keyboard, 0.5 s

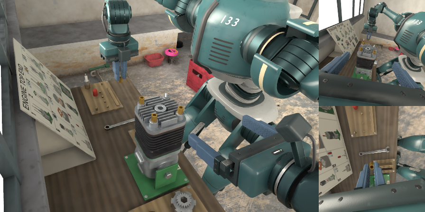R -102 437 687, -1 100 1, 83 0 56, 12. L 131 293 299, -44 26 86, 89 0 46, 110. Base. Camera 1366, 4 63 78, 100 -6 0

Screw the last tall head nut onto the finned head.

R> d26 r23 s31 q21 x4
